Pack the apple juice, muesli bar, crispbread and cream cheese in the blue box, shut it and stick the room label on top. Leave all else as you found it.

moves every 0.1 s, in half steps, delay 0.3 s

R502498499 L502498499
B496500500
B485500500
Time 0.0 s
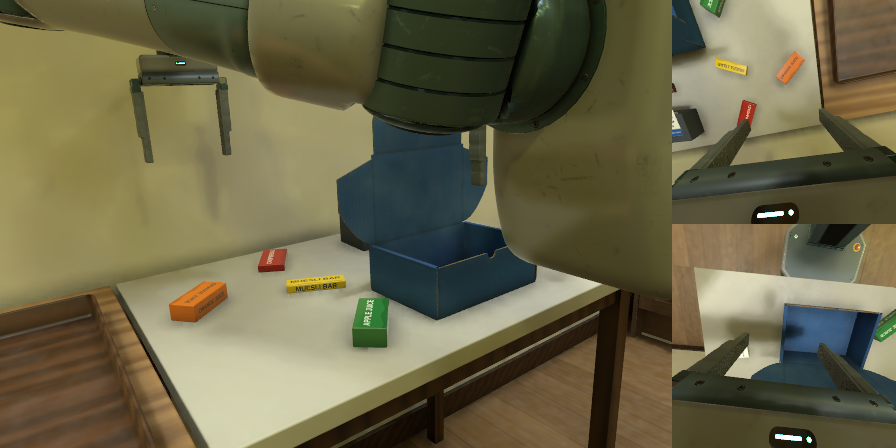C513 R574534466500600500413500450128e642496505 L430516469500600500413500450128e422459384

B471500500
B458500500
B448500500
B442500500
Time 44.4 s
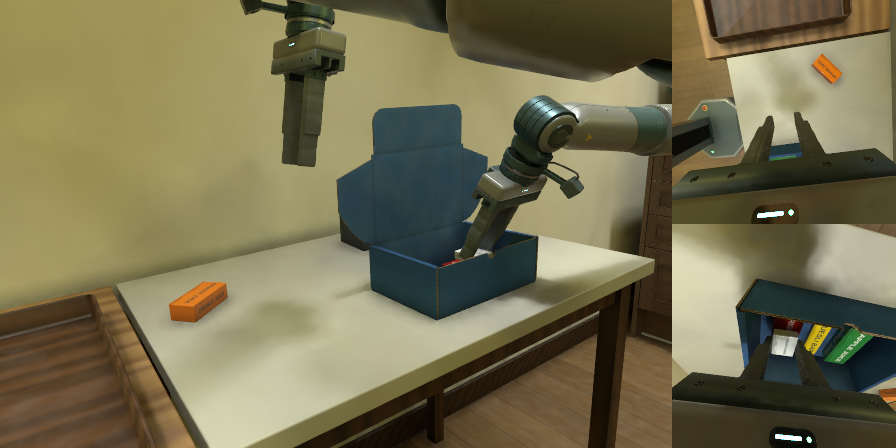C513 R559568462472588538419500441043e659514459 L483517423485598491445500584038e455457354

hold
R502498499
hold
hold
R502470496 L518498517
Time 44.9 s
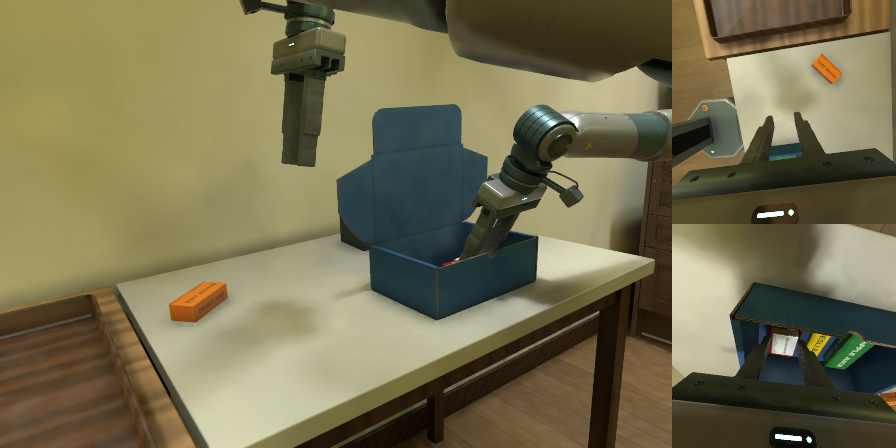C513 R559571462472588538419500441051e659516459 L483517423485598491445500584038e455457354

R502438493 L536498538
R505400494 L560498565
R510378493498504501500 L576498583
R516374501496516501500 L583498593e587498595
R522384509493530500500 L585498591e592498591
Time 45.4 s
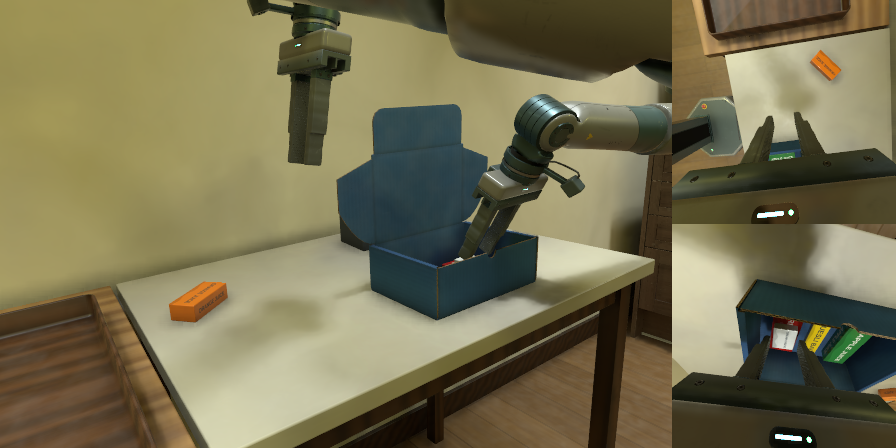C513 R559567462472588538419500441051e659514459 L485517426485598490445500584038e456457357

R524406515491540502500 L572500578
R525424519491546502487e482440509 L555500559
R526438521488548501500e490426507 L531500534
R526442521488548501500e495422506
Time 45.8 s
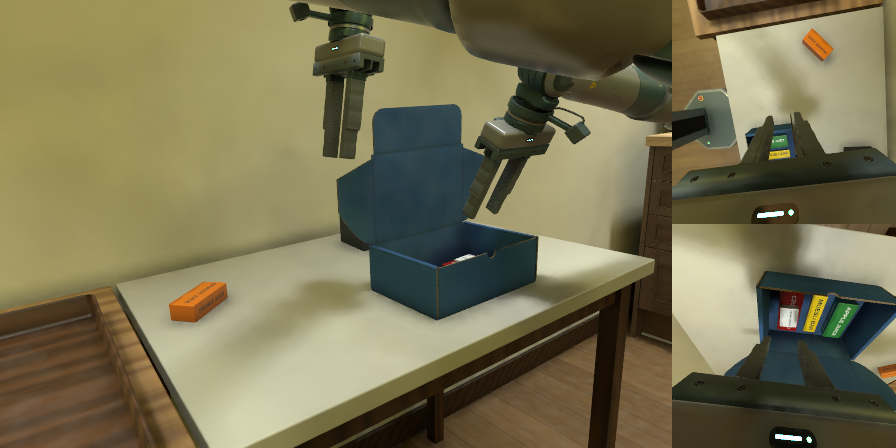C513 R562545463476589539413498450051e657503462 L499517443485598490445501584038e469457372

R527444519488548501500e498416504 L504498502e506508505
R527446519490548503500e500414500 Le504506502
R526444521490548503500e500416497
R526444521490548503500e498418494
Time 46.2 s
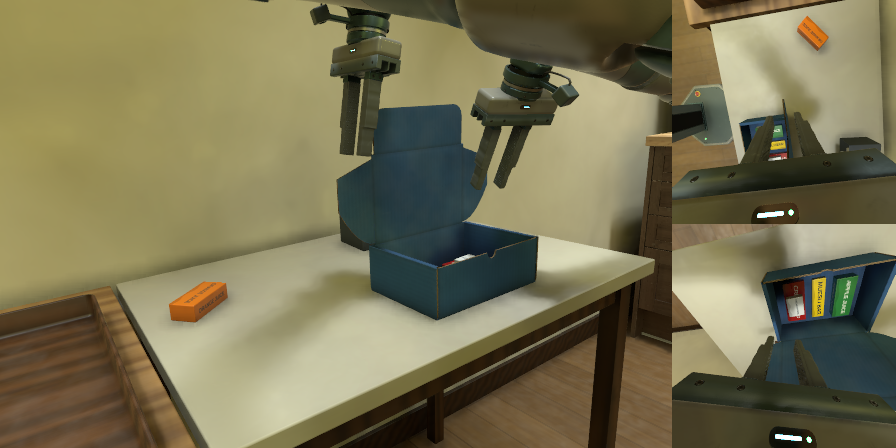C513 R565536466484591538404495473038e655492463 L505517449485598490445500584038e478456379

R524446522488548501500e497422492
R521448521488548501500e496426491
R521450521490548500500e493434490
R520454523491548502500e491448492
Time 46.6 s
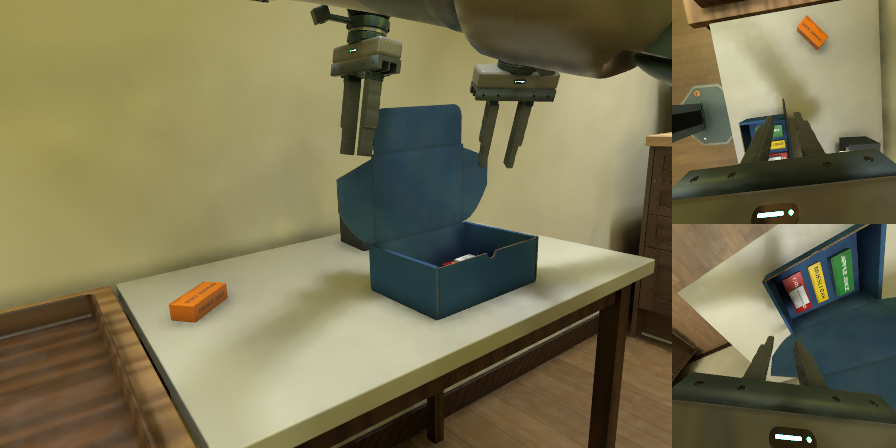C513 R570527470493593535400493501038e656477463 L505517449485598491445500584038e478457379

R515458523491548502500e490446490
R512462526490548503500e490452490
R509466528490548503500
R505472529490548503500e478468494
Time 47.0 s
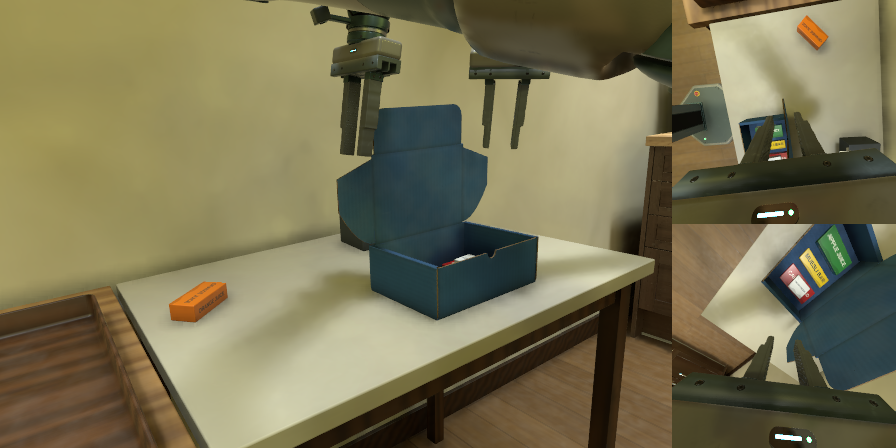C513 R574518475503596529406493533038e656466461 L505517449485598490445500584038e478457379

R498482534490548503500e471470495
R491492537491548502500e462478496
R481506545491546502500e451496502
R472520546491544502500
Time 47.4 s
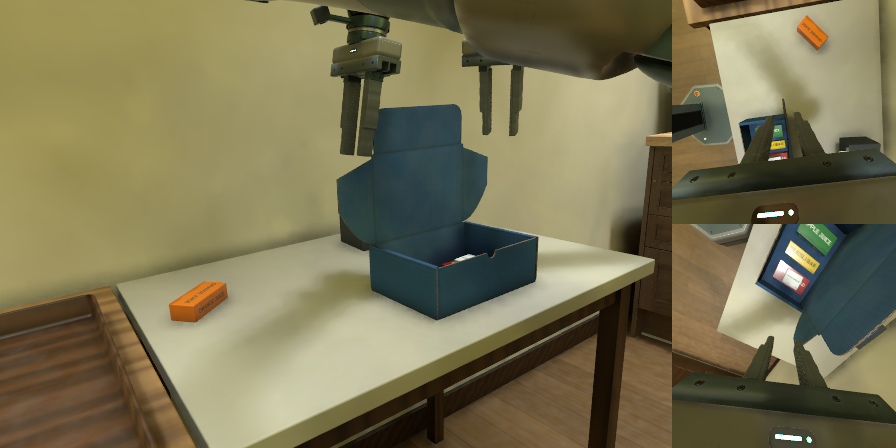C513 R575513480509597521419495558038e654458460 L505517449485598491445500584038e478457379

R472526542491536502500
R475524534494528502500
R485514519498516501500
hold
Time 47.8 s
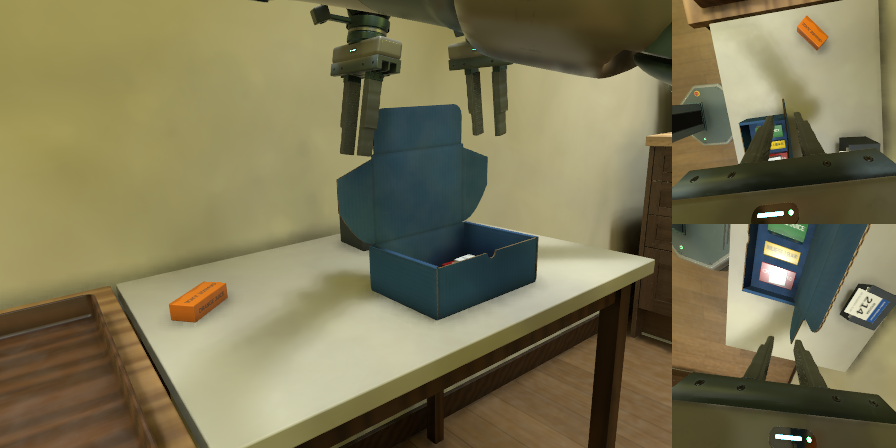C513 R573514487512598513435498576038e647456460 L505517449485598491445500584038e478457379

hold
hold
hold
hold
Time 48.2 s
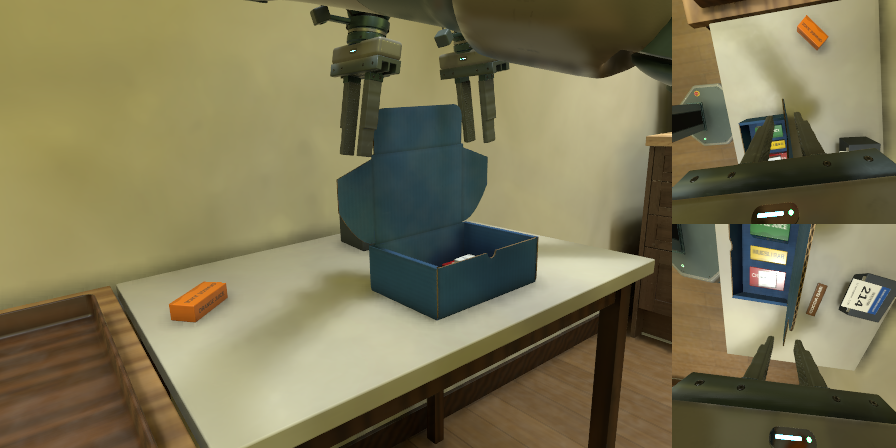C513 R569517491513599508445500584038e642458460 L505517449485598490445500584038e478457379

hold
hold
L499498496
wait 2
R504520495 L498520491
R508542494 L496542485
R511558492 L494558482
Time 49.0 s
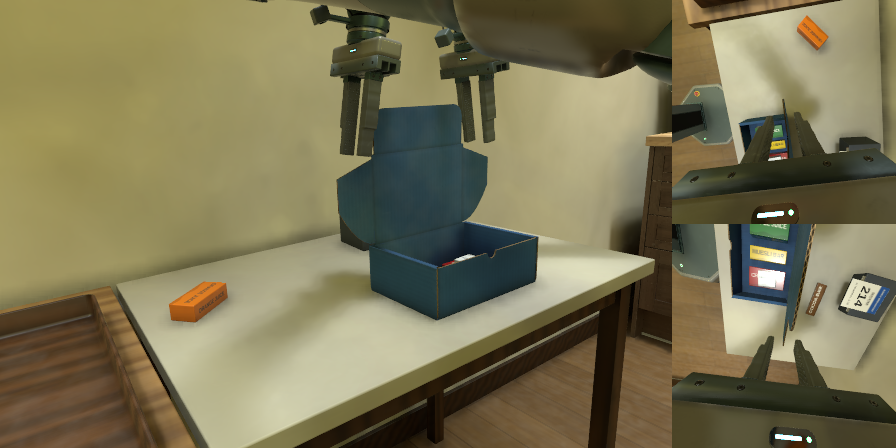C513 R569517491513599509445500584038e642458460 L505517449485598490445500584038e478457379

R511556494 L494556482
R508538494 L496538488
L498518491
hold
